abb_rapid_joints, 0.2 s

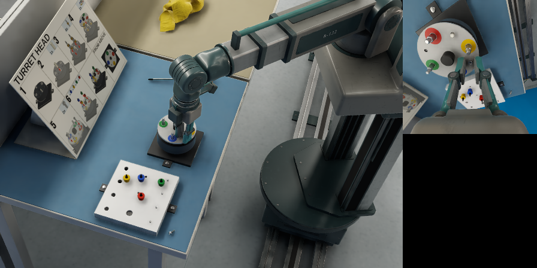R joints -25 90 63 63 0 -90 165, 580 251 889, 0 0 -100, -65 76 0, 15. Torso joints 622. Camera 724 1187 2065, -13 -62 -78, -99 12 7
MoveAbsJ [-25.4,90.4,63.0,63.0,-0.2,-90.3,165.1], vmax, fine, tool0;
g_MoveTo 15.4;
Set_torso [621.7];

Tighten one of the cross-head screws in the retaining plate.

MoveAbsJ [-25.4,90.5,62.8,62.8,-0.1,-90.3,133.1], vmax, fine, tool0;
